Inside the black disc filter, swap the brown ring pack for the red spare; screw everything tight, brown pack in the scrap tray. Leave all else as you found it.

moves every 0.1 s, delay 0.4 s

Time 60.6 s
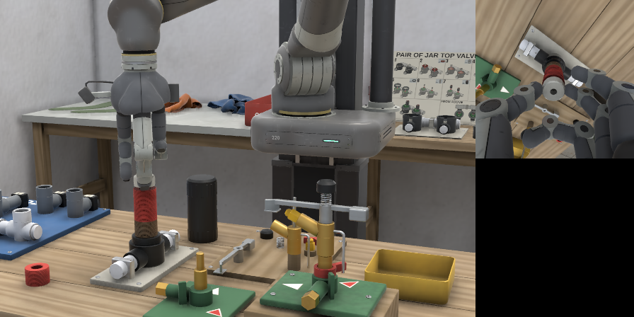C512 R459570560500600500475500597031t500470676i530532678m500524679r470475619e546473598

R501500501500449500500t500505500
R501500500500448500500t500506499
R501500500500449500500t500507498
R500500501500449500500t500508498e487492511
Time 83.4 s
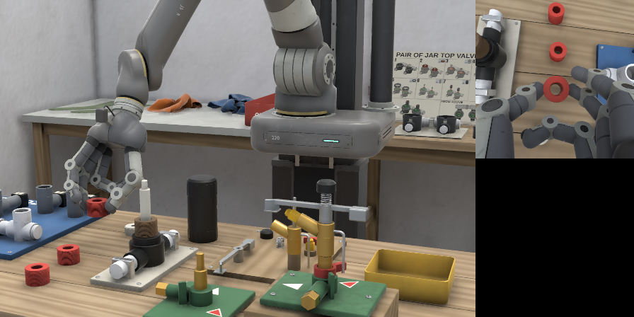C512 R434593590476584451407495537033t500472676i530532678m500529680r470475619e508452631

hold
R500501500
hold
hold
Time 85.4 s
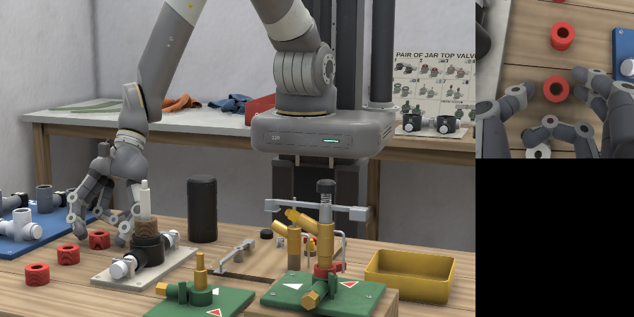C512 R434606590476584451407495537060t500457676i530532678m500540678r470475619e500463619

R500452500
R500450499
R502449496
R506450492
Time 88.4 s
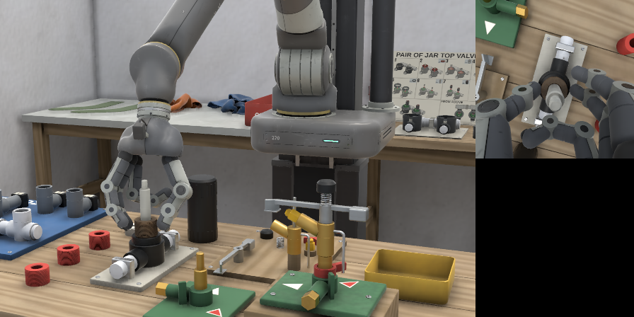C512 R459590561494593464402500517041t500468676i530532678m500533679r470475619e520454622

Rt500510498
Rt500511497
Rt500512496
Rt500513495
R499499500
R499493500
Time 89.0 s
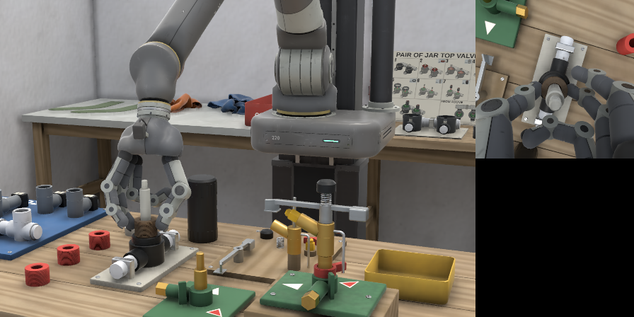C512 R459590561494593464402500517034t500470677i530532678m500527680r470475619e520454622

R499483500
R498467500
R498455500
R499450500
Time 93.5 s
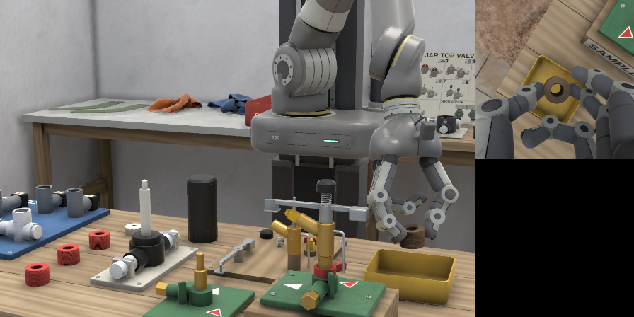C512 R569586531505593464401500488033t500474675i530532678m500530681r470475619e565453627

R501526502
R500520501
R500513500
R500506500
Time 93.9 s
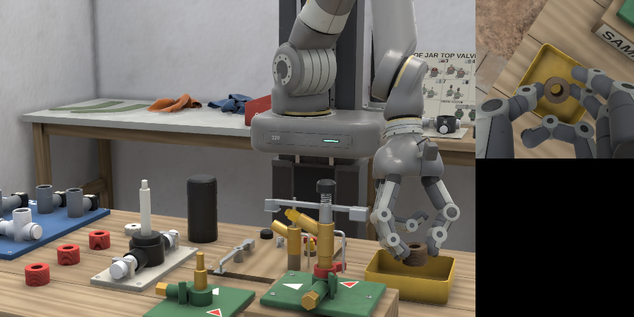C512 R572597535505593464401500486033t500473675i530532678m500530681r470475619e565455624

hold
hold
Rt500488500m500508500
Rt500485500m500510500
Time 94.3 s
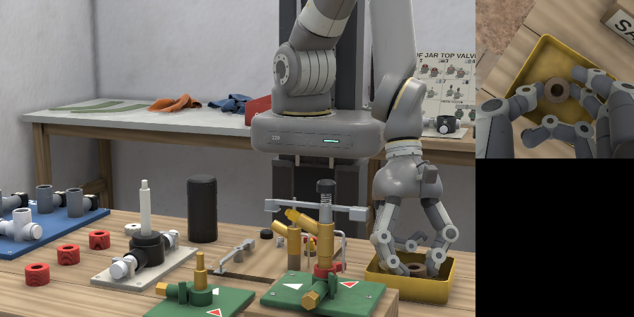C512 R572604536505593464401500486033t500474675i530532678m500530681r470475619e564459618

Rt500485500m500510500
Rt500489500m500507499
Rt500497500m500501498
Rt500501501
Rt500503501
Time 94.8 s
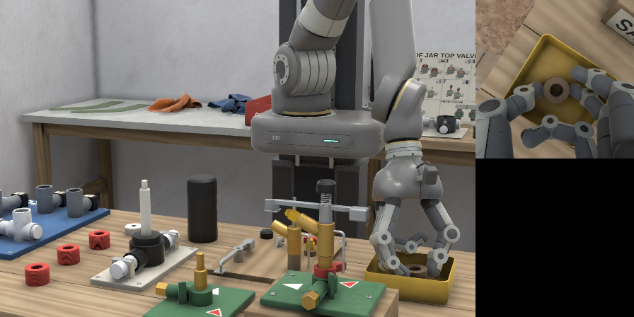C512 R572605535505593464401500486044t500467675i530532678m500534681r470475619e564459617

hold
Rm500500499
hold
hold
R500492500
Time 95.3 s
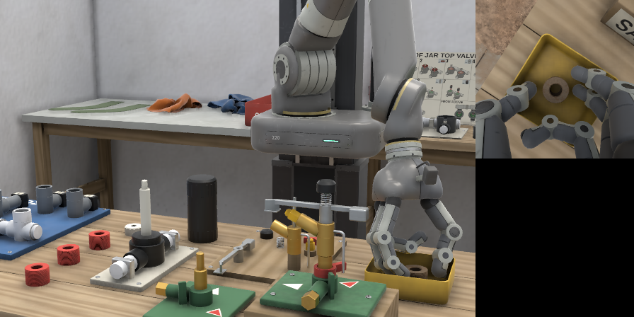C512 R572604535505593464401500486055t500461676i530532678m500539679r470475619e564459617

R500482500
R500468501
R500456501
R500448500
R500446499
R499450500
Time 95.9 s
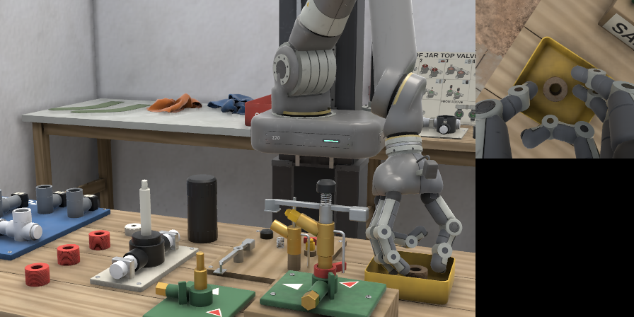C512 R572601535506593464401500486054t500461676i530532678m500538678r470475619e564457620

R497454500
R489463500500501501500
R478474501500502501500
R466487501499503501500
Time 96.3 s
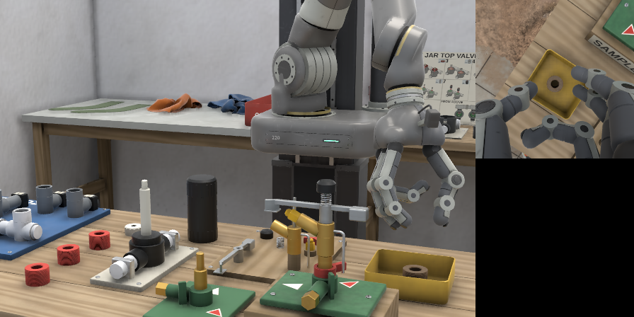C512 R572579536506593464401501485054t500461676i530532678m500538678r470475619e564449635

R457496502499504501500
R451500503498505501500
R448500503498505501500
R446500504498505500500
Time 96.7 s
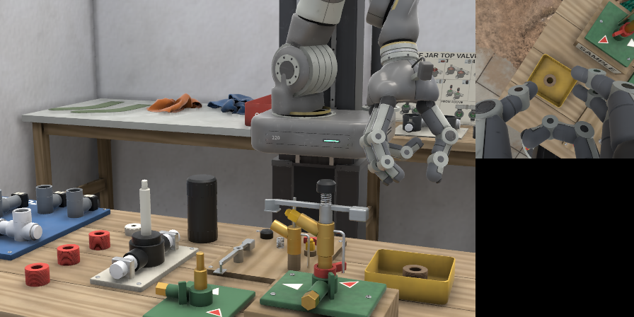C512 R567563536505593463401500487054t500461676i530532678m500538678r470475619e559445644

R446500503498505501500
R446500504498505501500
R447500504497505501500
R447500503497505501500
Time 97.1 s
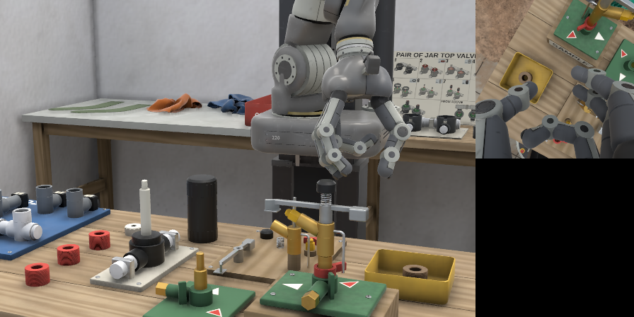C512 R549562537501592461400498493054t500461676i530532678m500538678r470475619e552443645

R447500503498505501500
R446500503498504501500
R446501504497504501500
R446500504497505500500e489503489
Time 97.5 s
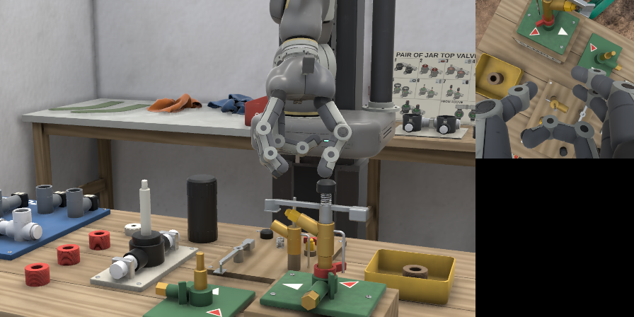C512 R522562538498590457400498501054t500461676i530532678m500538678r470475619e545442645

R447500503497505500500
R447500503497505501500
R446500504497505501500
R446500504497505500500
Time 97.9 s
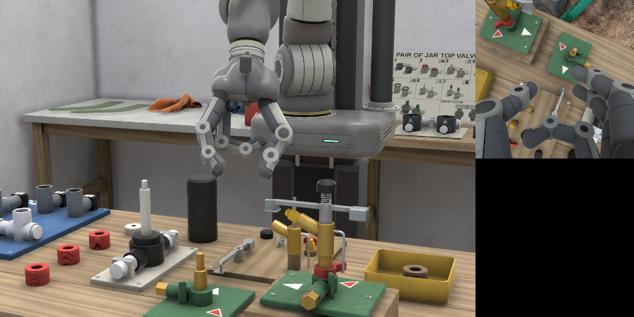C512 R498562540494589454400497508054t500461676i530532678m500538678r470475619e539443642

R447500503497504500500
R447500503497504501500
R446500504497505501500
R447500504497505500500
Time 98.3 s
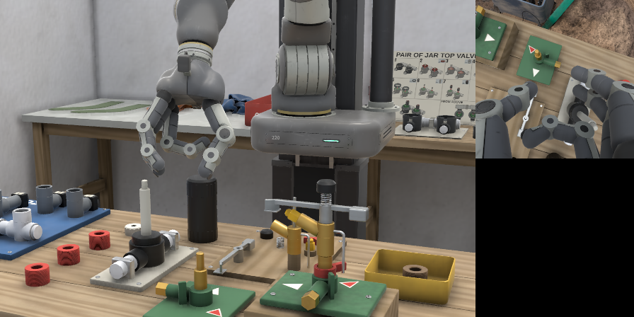C512 R474562541490587451401497515054t500461676i530532678m500539678r470475619e533445636

R447500503497505500500
R446502503497505501500
R448506504496504501500
R454518503496504500500
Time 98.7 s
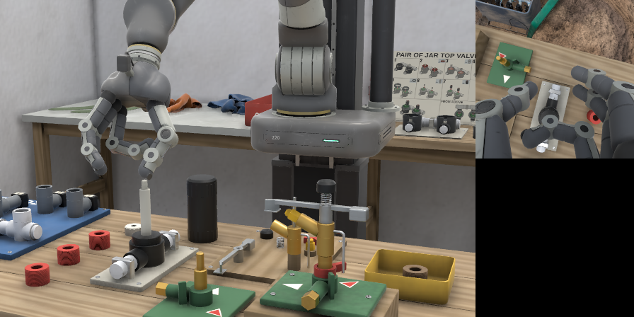C512 R451562542487585448402498522054t500461676i530532678m500539678r470475619e523449630

R462531503497504500500
R477543501e474523483
R489550501
R498552500
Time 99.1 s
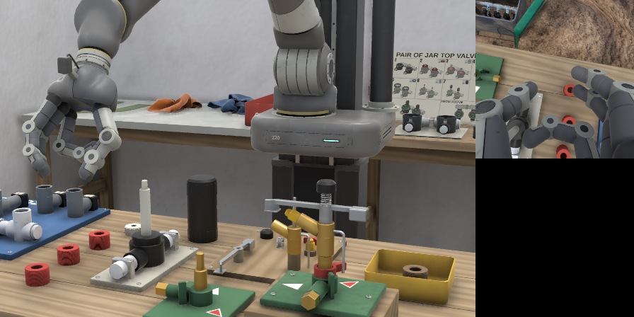C512 R427563543483582446404499528054t500461676i530532678m500539678r470475619e511455623

R500549500
R502537500
R502523500
R501510501
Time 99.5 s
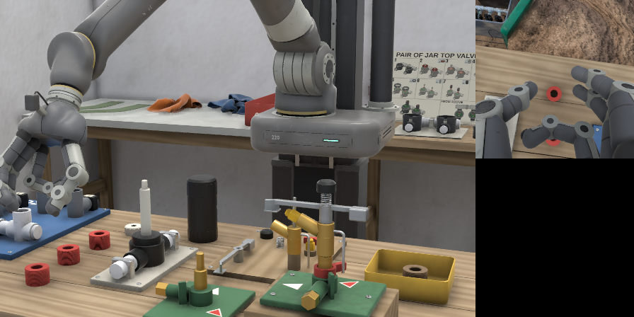C512 R415581544482581444405501531054t500461676i530532678m500539678r470475619e499465616

hold
R501500500
hold
hold
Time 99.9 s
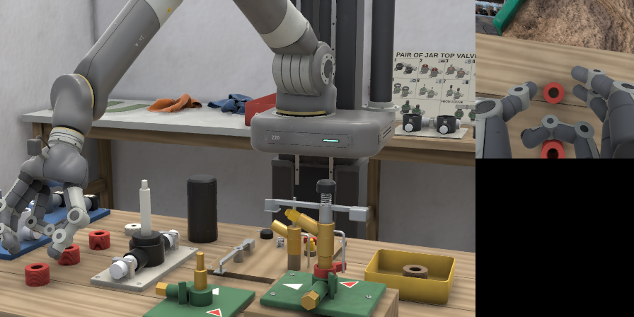C512 R415597544482581444405500532054t500461676i530532678m500539678r470475619e492472613

hold
R500504500
R500508500
R500513501
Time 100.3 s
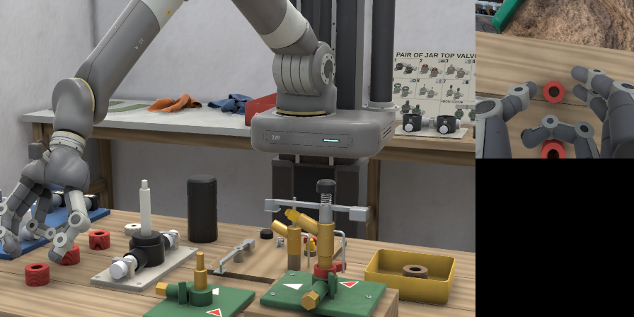C512 R415598544482581444405500532054t500461676i530532678m500539678r470475619e492473613

R500515501
R501514501
R500510500
R500505501
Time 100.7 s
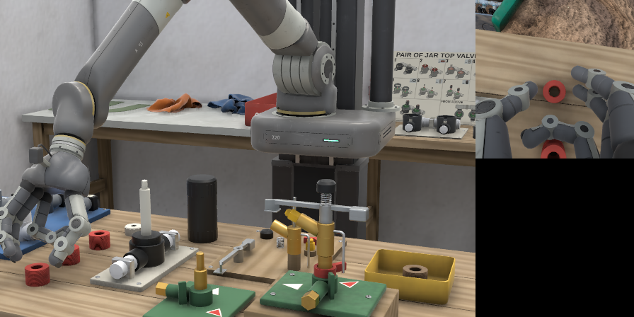C512 R415600544482581444405500532054t500461676i530532678m500539678r470475619e491474612

hold
hold
hold
Rt500510500m500490500
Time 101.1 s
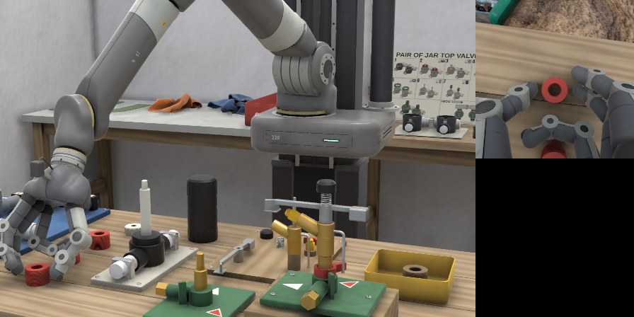C512 R415606544482581444405500532054t500461676i530532678m500539678r470475619e489477611

Rm500492501
Rm500492501
Rm500491500
Rm500490499
Rt500502500m500490499
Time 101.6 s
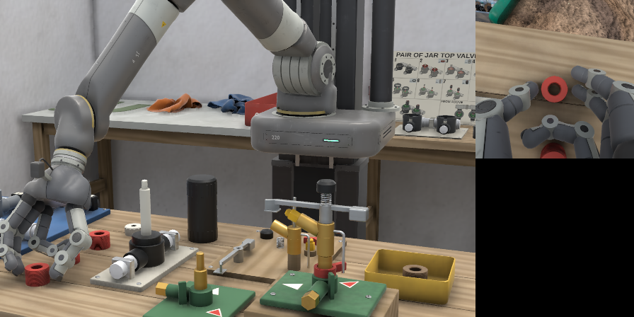C512 R415606545482581444405500532047t500465676i530532678m500535678r470475619e488477611

Rt500504500m500490499
Rt500506499m500490499
Rt500508498
Rt500510497
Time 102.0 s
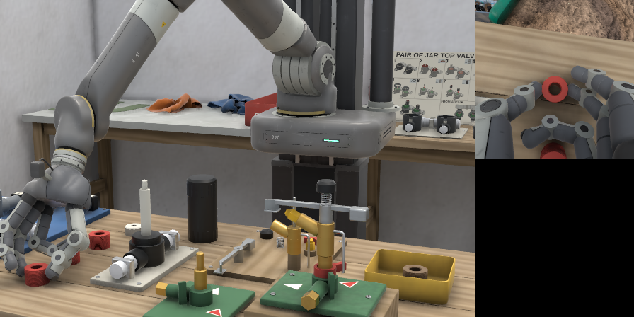C512 R415606545482581444405500532035t500469676i530532678m500528679r470475619e488477611

Rt500512497
hold
R500500500
R500495500
R500489500
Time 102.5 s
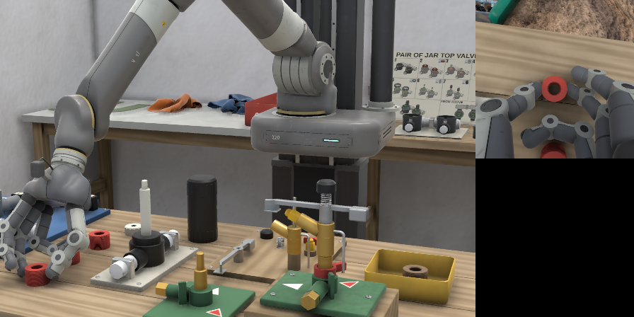C512 R415606545481581444405500532034t500470676i530532678m500527680r470475619e488477611

R500479500
R500473499
R500477499
R500485500
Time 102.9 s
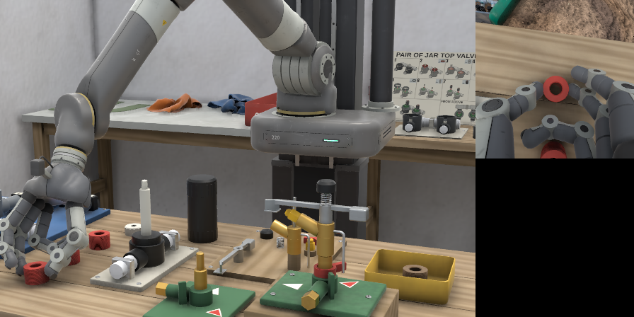C512 R415604545481581444405500532034t500472676i530532678m500529681r470475619e489476612

R500493500
hold
hold
hold
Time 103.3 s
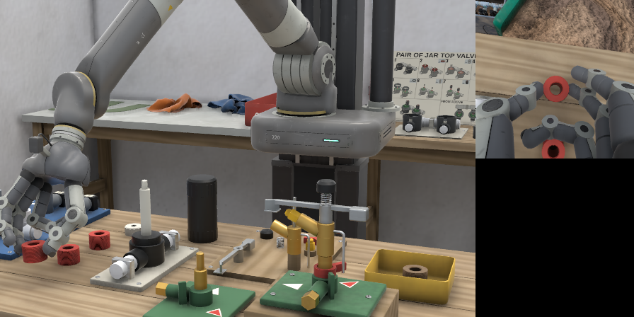C512 R415595544481581444405500532034t500472676i530532678m500529681r470475619e493471614

R500491500
R500481500
R503466502
R508455503
R518452506500499500500
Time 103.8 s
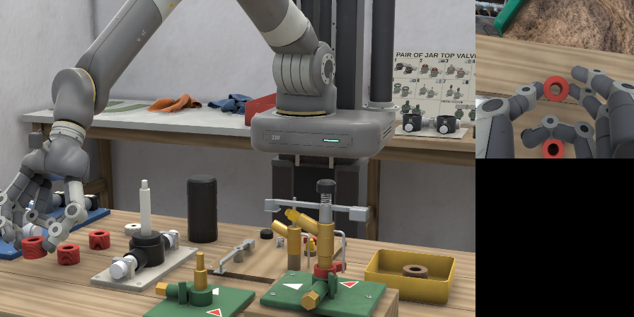C512 R415594544482581444405500532034t500472676i530532678m500529681r470475619e493470614

R527456510501498500500
R536465514501495501500
R545476516501492502500
R549487518501491501500
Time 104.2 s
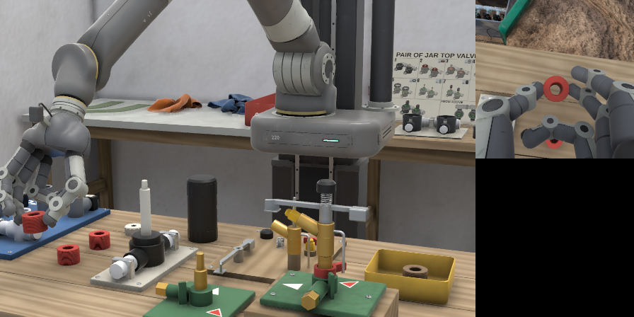C512 R417580545481581444405500532034t500472676i530532678m500529681r470475619e500463618

R551495518501492501500
R550499519501492501500
R548500517501493501500
R536501513500495500500
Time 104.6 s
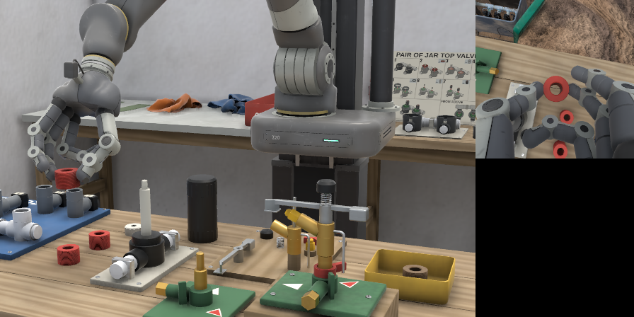C512 R432564551483581443403498525034t500472676i530532678m500529681r470475619e512450631

R523501508500496500500
R510501504
hold
R500501500
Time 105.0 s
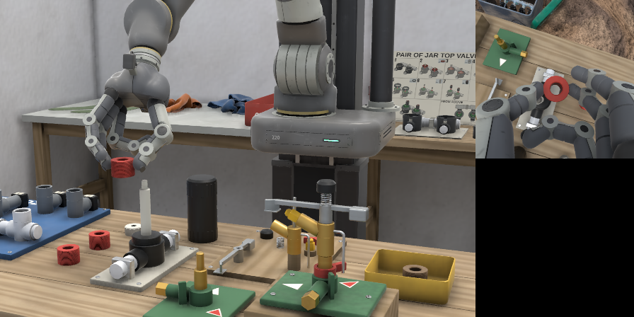C512 R454563559488581442401495514034t500472676i530532678m500529681r470475619e522443645

hold
hold
hold
R500504500
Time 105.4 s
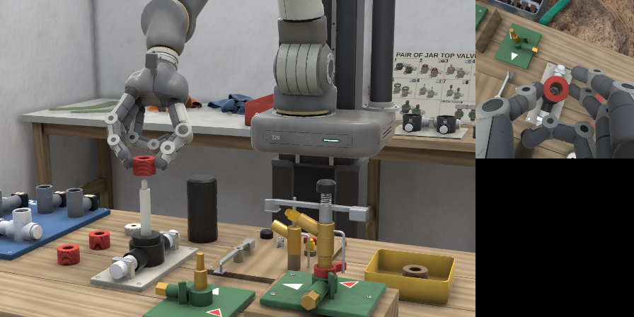C512 R460563561489581442401495511034t500472676i530532678m500529681r470475619e524441649

R500510501
R500514501
R500516500
R500518500
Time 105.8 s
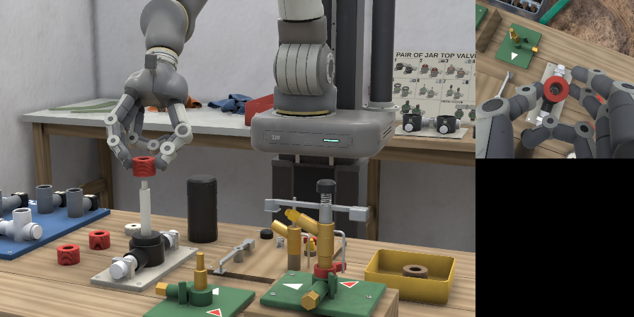C512 R460563561490581442401495511034t500472676i530532678m500529681r470475619e524442649

R500521500
R500528500
R500533500e488512475
R500532500
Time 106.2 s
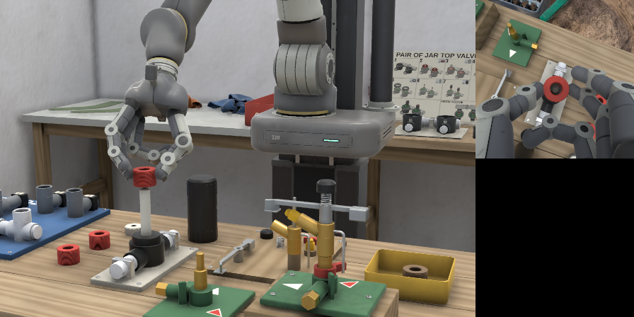C512 R460569561490581442401495511034t500472676i530532678m500529681r470475619e521443645

R500528500
R500520501
R500513500
R501506500
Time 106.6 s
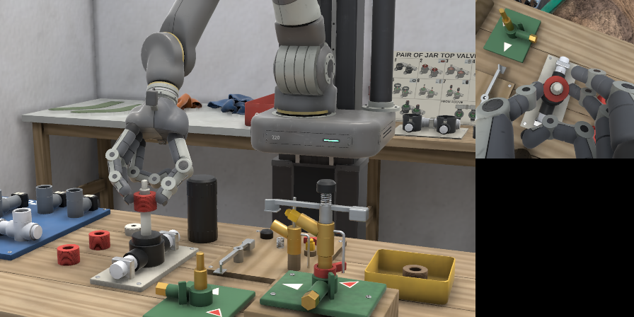C512 R460579561490581442401495511034t500472676i530532678m500529681r470475619e517447637

hold
hold
hold
Rt500484500m500510500
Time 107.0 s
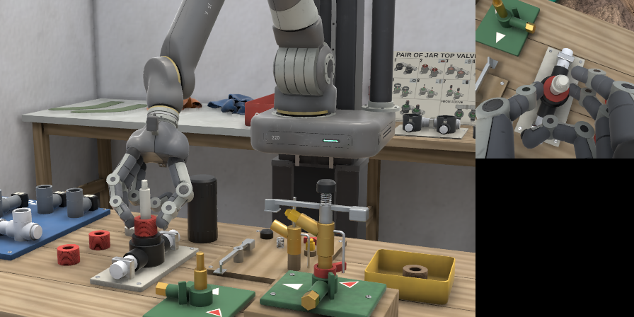C512 R460590561490581442401495511034t500472676i530532678m500529681r470475619e513451629

hold
Rt500485499m500511500
Rt500487499m500508499
Rt500495499m500503498
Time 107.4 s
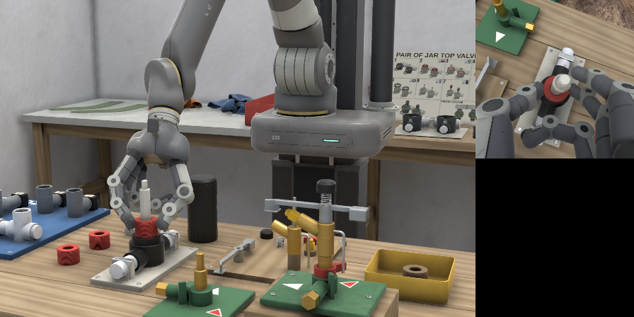C512 R460590561490581442401495511034t500473676i530532678m500530681r470475619e513451629

Rt500499500
Rm500499498
Rt500502501
Rm500500499
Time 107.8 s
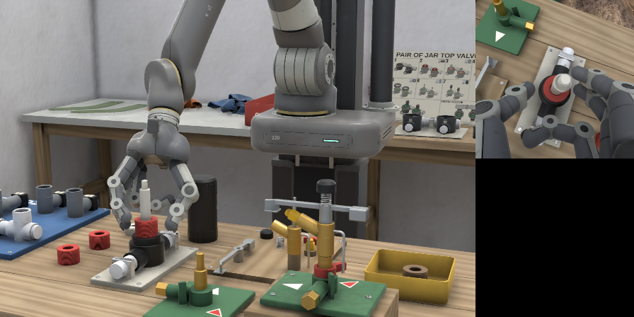C512 R460591561490581442401495511062t500456675i530532678m500541681r470475619e513451629

Rt500501500
Rt500501500
hold
R500498500
R500492500
R500484500
R500471500
R500459500
